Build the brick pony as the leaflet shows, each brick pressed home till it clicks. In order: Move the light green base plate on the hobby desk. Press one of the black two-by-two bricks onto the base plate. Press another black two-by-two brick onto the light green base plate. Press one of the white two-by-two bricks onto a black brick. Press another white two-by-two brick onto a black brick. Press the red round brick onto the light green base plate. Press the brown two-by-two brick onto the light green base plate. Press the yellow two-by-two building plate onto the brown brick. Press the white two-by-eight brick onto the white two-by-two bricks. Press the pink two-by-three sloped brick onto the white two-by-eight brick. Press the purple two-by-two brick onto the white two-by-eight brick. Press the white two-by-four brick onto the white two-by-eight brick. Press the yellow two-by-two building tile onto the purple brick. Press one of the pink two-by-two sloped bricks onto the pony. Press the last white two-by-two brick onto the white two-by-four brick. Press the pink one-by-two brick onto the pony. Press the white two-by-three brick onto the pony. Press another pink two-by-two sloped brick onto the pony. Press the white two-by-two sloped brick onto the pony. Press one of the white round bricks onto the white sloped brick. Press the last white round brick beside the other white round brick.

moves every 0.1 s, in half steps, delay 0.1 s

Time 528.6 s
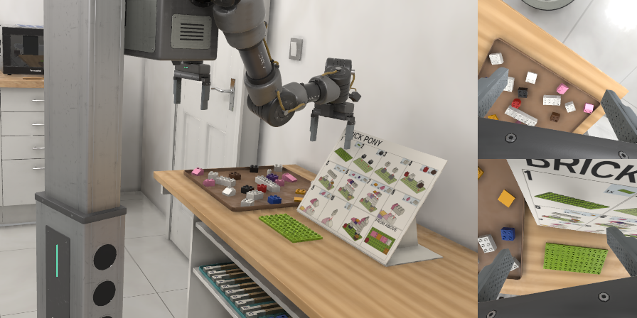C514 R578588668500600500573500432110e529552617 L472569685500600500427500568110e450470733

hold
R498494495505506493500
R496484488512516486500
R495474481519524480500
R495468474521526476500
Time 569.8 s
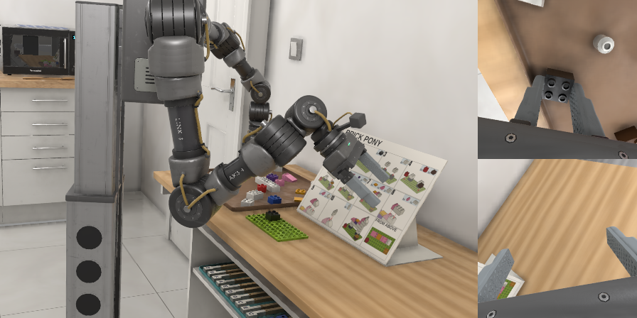C514 R583582532576563483464519409110e488599548 L529638779500600500494500400030e491522765

L503434477500504500500
L505440450500510500500
L511462420500516500500
L515486400499520502500
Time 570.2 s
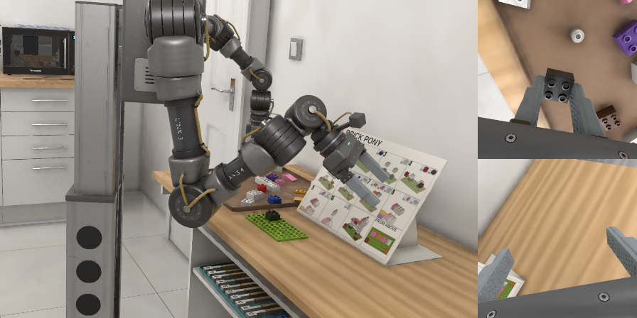C514 R582582532576563483464519409110e488599548 L530626772501600500490500401030e485515767

L517500390499522502500
L517502386499522502500e541502489
L515500385500522500500e547500487
L516500388500522500500
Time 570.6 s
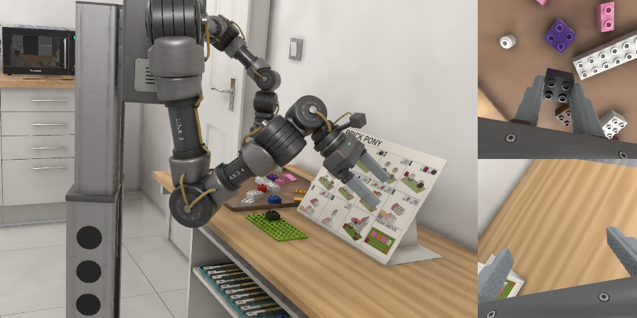C514 R583582532576563483464519409110e488599548 L533626750500600500475500403030e489515766

L514500387498522499500
L517500386498522499500
L516500388500522500500
L516500388500522500500
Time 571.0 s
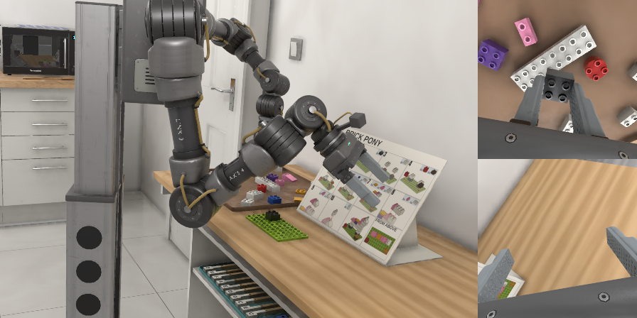C514 R583582532576563483464519409110e488599549 L536626727501600500460501408030e501517762

L515500385499522502500e587514447
L516500388499522502500e588516439
L516500388500522500500e586518432
L516500388498522499500e582516428
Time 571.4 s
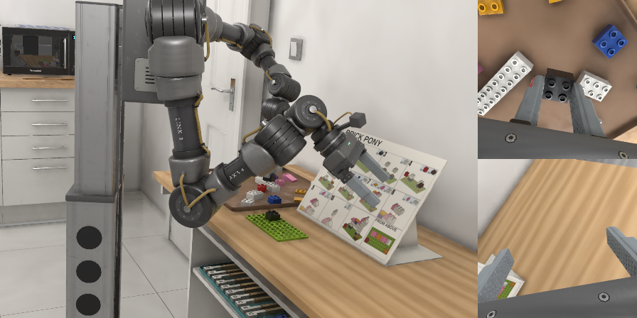C514 R583582532576563483464519409110e488599548 L539626703500600500446500416030e518520751

L516500388498522499500
L516500388500522500500
L514500387500522500500
L516498388500522500500
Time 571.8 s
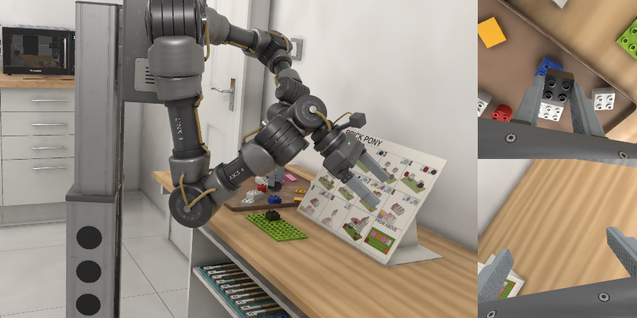C514 R583582532576563483464519409110e488599548 L542626680500600500433500425030e534524734

L517500386500522500500
L516502388500522500500
L516502388500522500500e548504388
L516502388500522500500e540504387
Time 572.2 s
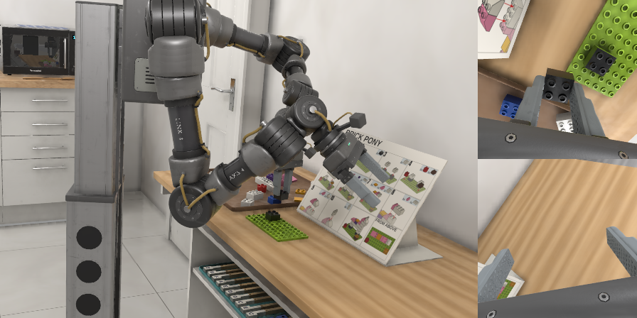C514 R583582532576563483464519409110e488599548 L545626657500600500422500437030e547528713

L516502388500522500500
L515502389500522500500
L513504399501520498500
L511506416498516499500
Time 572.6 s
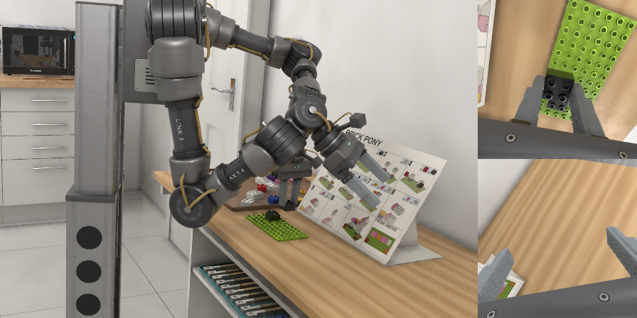C514 R583582532576563483464519409110e488599549 L548627634500600500413500450030e553529690

L507512447498510499500
L504518474500506500500
L500520494
L500518500
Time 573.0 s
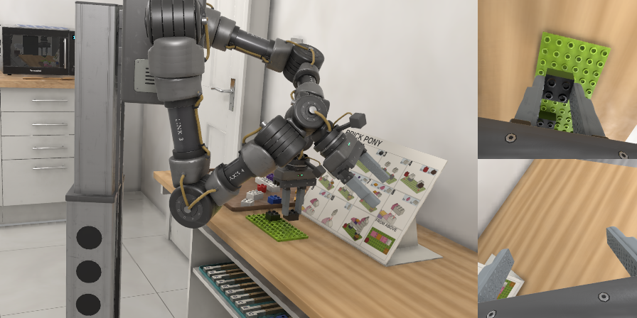C514 R583582532576563483464519409110e488599549 L549629624500600501410500456030e553531677

hold
hold
hold
L500512500
L498522499
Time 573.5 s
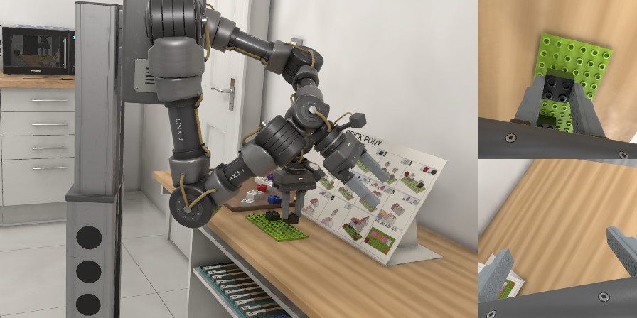C514 R583582532576563483464519409110e488599549 L549631624500600500410500456030e553533677

L498526499
L501522498
L501518498
L500512500
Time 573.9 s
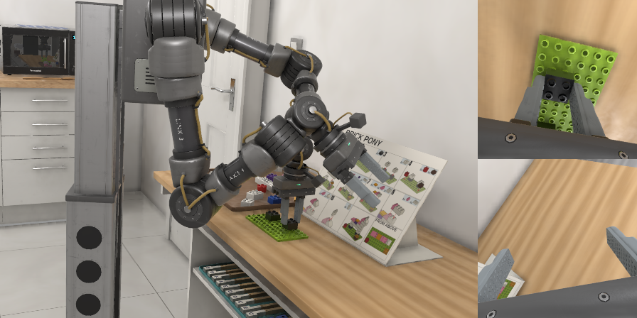C514 R583582532576563483464519409110e488599549 L549636624500600501410500456030e552536676

L498510499
L498514499
L498518499
L500518500
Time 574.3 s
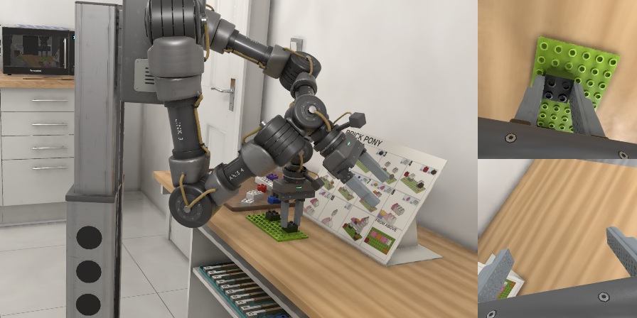C514 R582582532576563483464519409110e488599549 L549638624501600501410501456030e551537675

L500518500
hold
L500510500
L499504502
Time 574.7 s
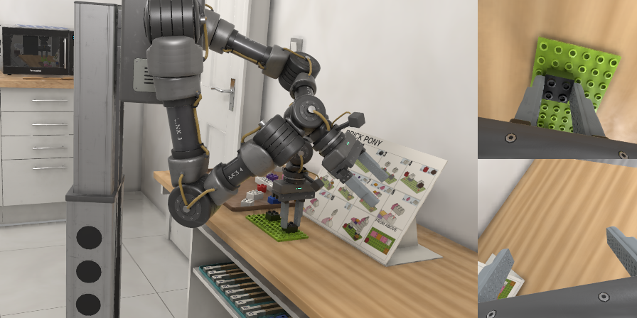C514 R582582532576562483464519409110e488599549 L549638624501600501410501456030e551537675

hold
hold
hold
L498504499499500502510
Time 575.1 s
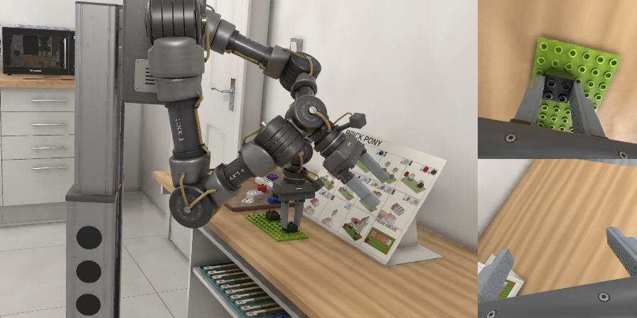C514 R583582532576563483464519409110e488599549 L549638624500600500410501456030e551537675

L498504499499500502508
hold
hold
L499488502
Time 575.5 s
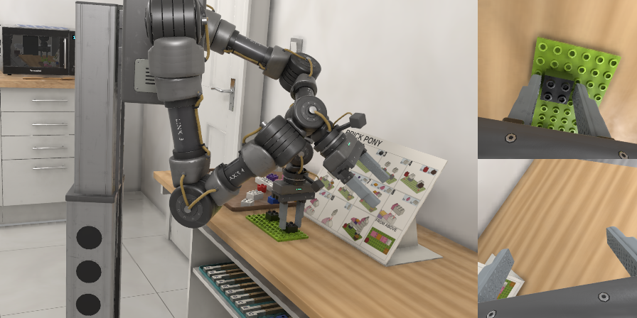C514 R583582532576563483464519409110e488599549 L549639624500600500410500456038e551538676

L499468502500498500500
L491456518500492500500
L476456542500482500503
L460466570500472500504
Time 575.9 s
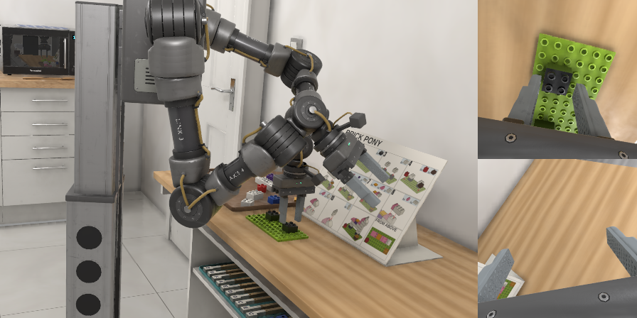C514 R583582532576563483464519409110e488599549 L549633625500600500411500454038e552535678

L448480585500466500500e492492583
L443492596500462500500e484498591
L442498595500462500500
L442502595500460500500
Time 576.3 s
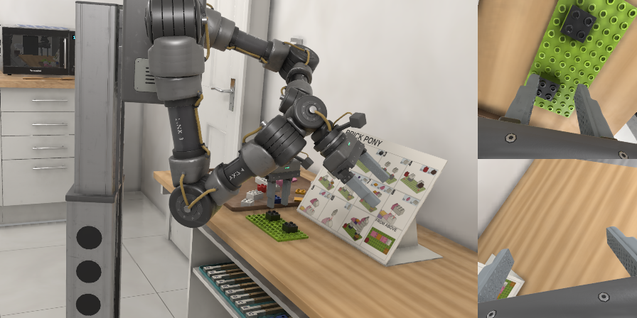C514 R583582532576563483464519409110e488599548 L539628641500600500424500435042e551533694

L442504593502460501500
L446508590501462503503
L447510586499466502500
L455508572500472500500
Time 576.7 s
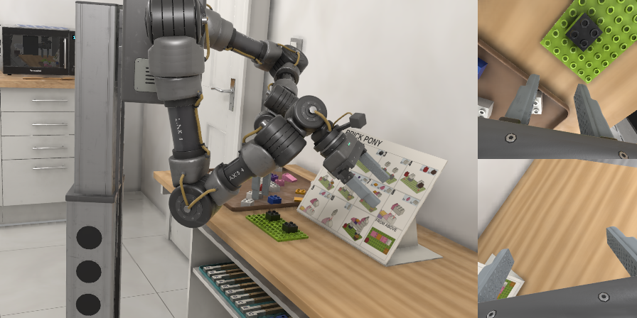C514 R583582532576563483464519409110e488599548 L528629660500600500445500417046e544535713

L467506554500478500500
L481504531500486500500
hold
hold
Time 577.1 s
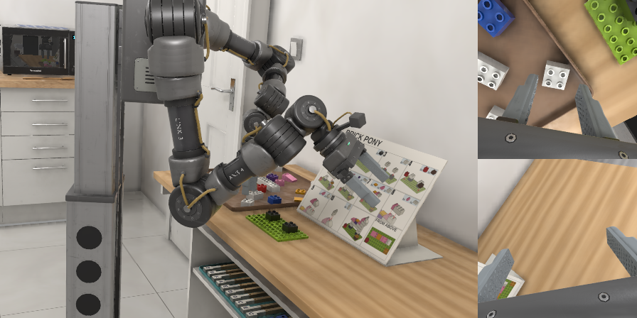C514 R583582532576563483464519409110e488599548 L521630672500600499459500409045e536536727

L500500500
hold
L500502500
L500518500
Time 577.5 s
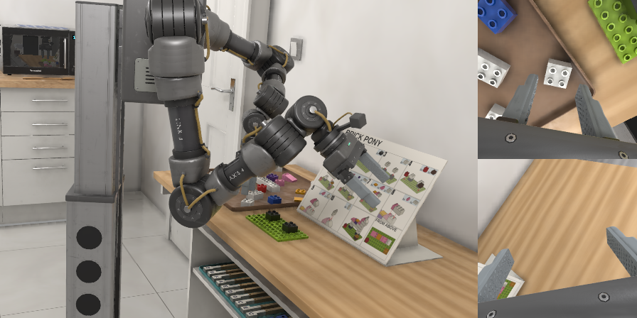C514 R583582532576563483464519409110e488599548 L521631672500600500460500408045e536536727

L502536501502502501500e496520494
L502540501
L501534498
L500518500
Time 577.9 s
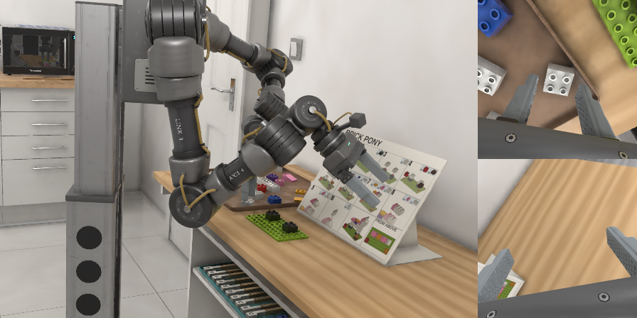C514 R583582532576563483464519409110e488599549 L521636673500600501459500409045e535540726

L500506500
hold
L498500499500500500460
L500500500500500500460
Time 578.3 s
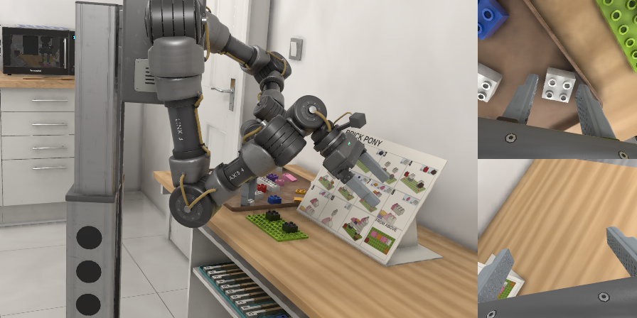C514 R583582532576563483464519409110e488599549 L521639673500600500459500409045e534541726

L500500500500500500460
L500500500500500500460
hold
hold
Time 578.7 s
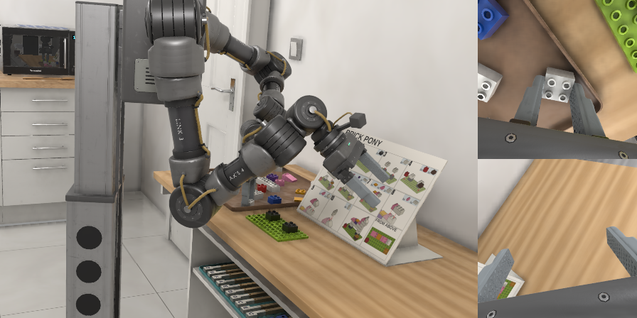C514 R583582532576563483464519409110e488599549 L521639673500600500459500409030e534541726

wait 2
L500476500
L501452498
L513432484500512500500
L523430466500524500500
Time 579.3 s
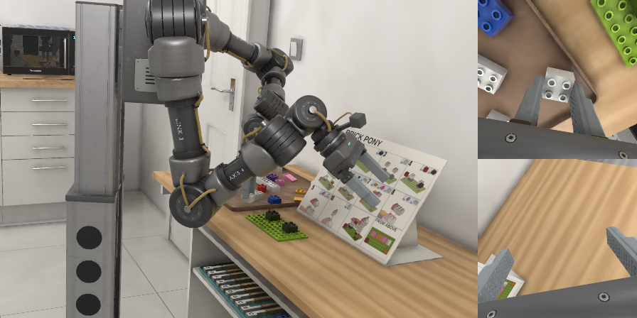C514 R583582532576563483464519409110e488599549 L521632672500600500458500409030e536538726

L538446444500542500500
L550470425502554501500e554468421
L556486417502560501500e550476410
L555492419500560500500
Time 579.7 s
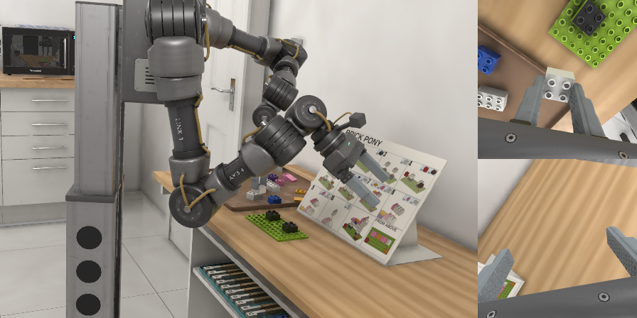C514 R583582532576563483464519409110e488599548 L529623660500600501432500427030e545530715

L549498429498552499500
L538504444498542499500
L523512466500526500500
L510518487
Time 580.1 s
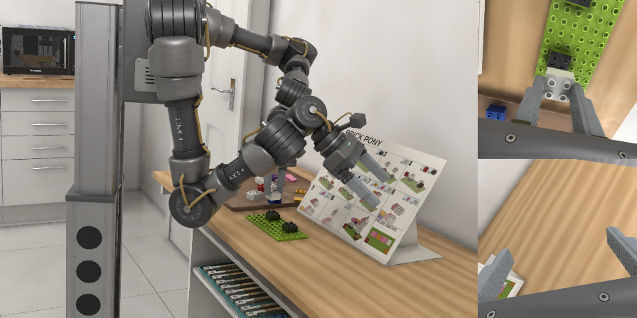C514 R583582532576563483464519409110e488599548 L538623646500600500411500454030e551528700

L502520496498502499500
L500516500
L499508502
hold
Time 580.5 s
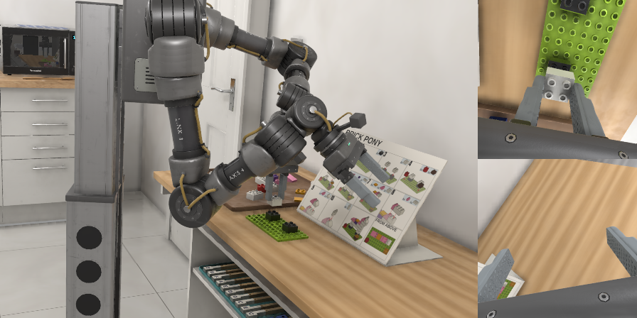C514 R583582532576563483464519409110e488599548 L539626645500600500410500456030e551530699

hold
hold
L498512499
L497524501
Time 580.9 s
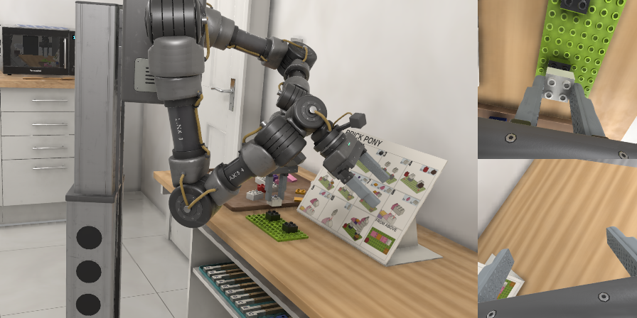C514 R583582532576563483464519409110e488599548 L539627645500600500410500456030e551531699

L497528501
L500522500500500500500
L501516498
L501510498
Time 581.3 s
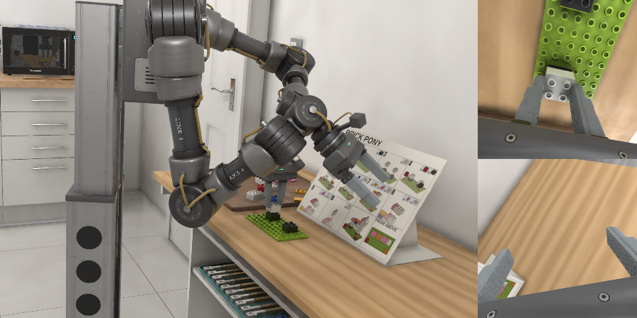C514 R583582532576563483464519409110e488599548 L539632646500600500410500456030e550534699

L500510500
L500518500
L500522500
L500524500
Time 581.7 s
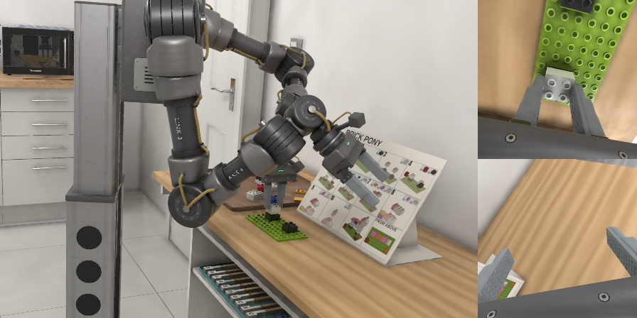C514 R582582532576562483464519409110e488599548 L538633645501600500410501456031e549535698

L501518503
L501516503
L501510503
L501504503
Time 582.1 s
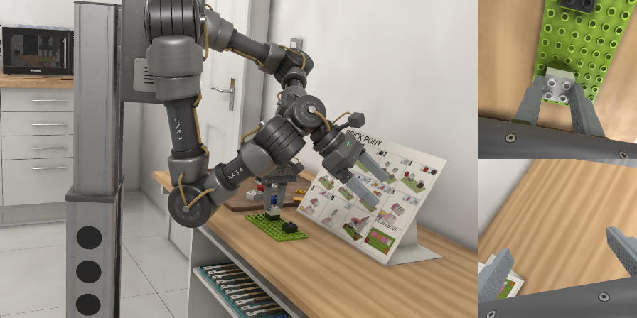C514 R582582532576562483464519409110e488599548 L539633645500600500410500456030e549536698

L501502503
hold
hold
L500502500500500500510
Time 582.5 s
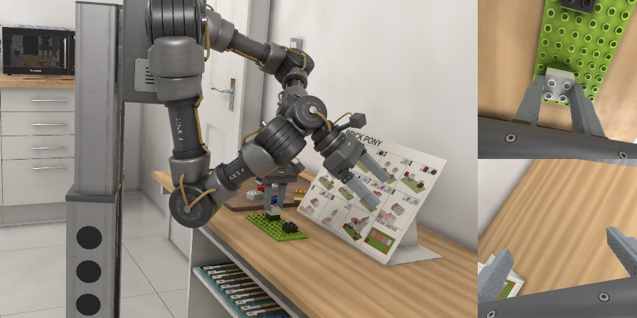C514 R583582532576563483464519409110e488599548 L539633645500600500410500456030e549536699

L500502500500500500508
hold
hold
L499496502
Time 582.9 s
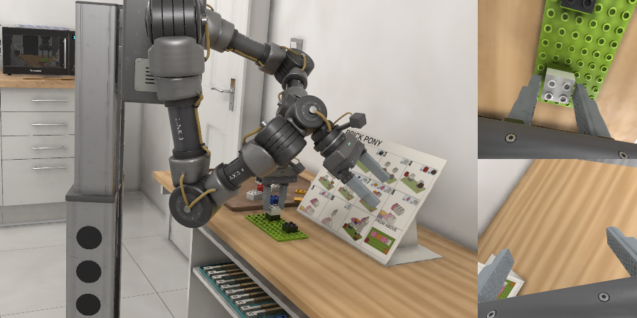C514 R583582532576563483464519409110e488599548 L539634645500600500410500456038e549536698

L497480501
L497462507500498500500
L486456529500492500500
L472462558500484500503
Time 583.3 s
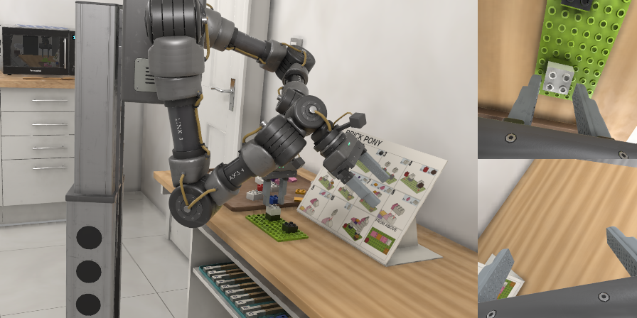C514 R583582532576563483464519409110e488599548 L538629646500600500411500455038e550534699

L460478581500478500500e479478578
L452492595500474500500
L450500601500472500500
L450502601502472501503
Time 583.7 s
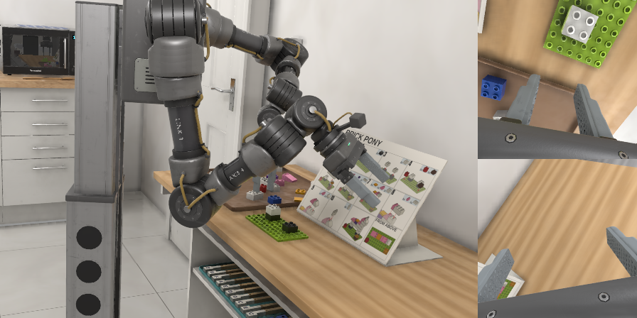C514 R583582532576563483464519409110e488599548 L530625663501600499419500441041e546529714

L451504599501472503500
L452506597499472502500
L451508599500472500500
L451508599500472500500
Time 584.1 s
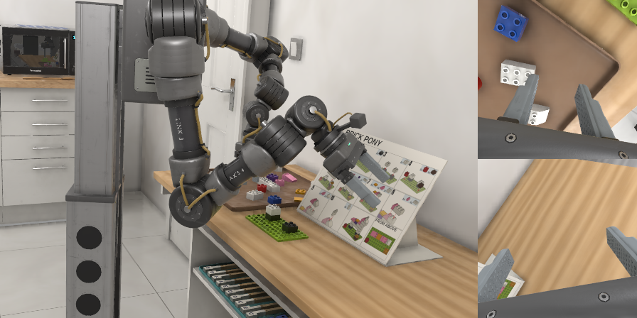C514 R583582532576563483464519409110e488599548 L520626684500600500433499426044e531529736

L449510598500472500500e389482593
L451510599500472500500
L451512599502472501500
L451512599502474501500
